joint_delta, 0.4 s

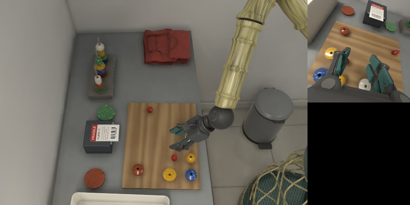R joints 131 18 48 122 -114 -50 105, 706 36 117, 61 8 -79, 14 -99 1, 56. Torso joints 584. Base. Camera 688 596 1234, 10 -54 -84, -98 -18 -1

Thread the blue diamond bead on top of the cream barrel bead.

R490437540530482468582500 B500500500
